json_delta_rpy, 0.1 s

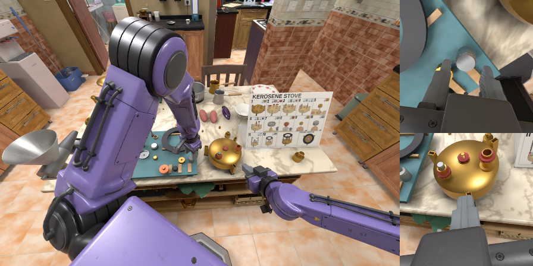R 451 25 163, 53 63 -57, 77 -64 0, 0. L 427 275 102, 0 0 -100, -26 -97 0, 41. Base. Head 31 49. Camera 117 41 701, 56 34 -75, 51 -86 0

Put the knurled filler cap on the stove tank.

{}
